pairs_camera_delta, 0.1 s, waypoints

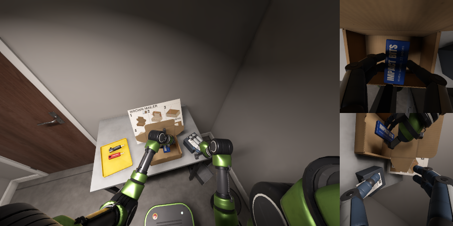R 140 185 762, -51 -13 85, -34 -88 -33, 72, tips 0 -45 146, 12 44 146, -12 44 146. L -28 234 892, -11 49 87, 98 -11 19, 43, tips 0 29 144, 12 -30 146, -12 -30 146. Base. Camera 941, 0 -66 -75

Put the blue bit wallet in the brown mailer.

R: position x=+0 y=+0 z=+0 rotation rx=-0.4 ry=+0.2 rz=-0.2 grip=+1 thumb thumb_x=+0 thumb_y=+0 thumb_z=+0 index index_x=+0 index_y=+0 index_z=+0 middle middle_x=+0 middle_y=+0 middle_z=+0 | L: position x=+6 y=+0 z=+3 rotation rx=-0.5 ry=-0.9 rz=-3.6 grip=-14 thumb thumb_x=+0 thumb_y=-15 thumb_z=-4 index index_x=+0 index_y=+14 index_z=-3 middle middle_x=+0 middle_y=+13 middle_z=-3 | base forward=+0 left=+0 turn_left=+0.0
